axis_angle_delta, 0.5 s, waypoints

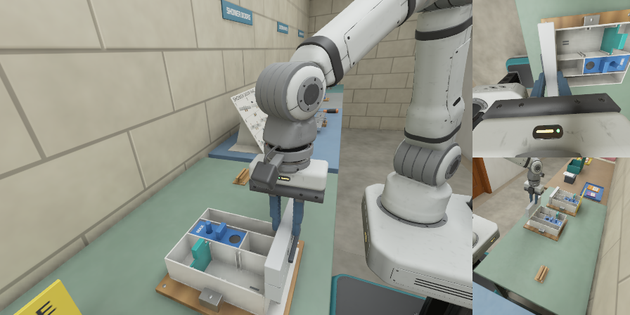R 339 377 156, 0 0 -100, 100 1 0, 23. Camera 276 670 424, 41 -81 -42, -90 -42 -8

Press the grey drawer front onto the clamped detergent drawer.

position: 0.0 -0.1 -2.8; gripper: 1.5
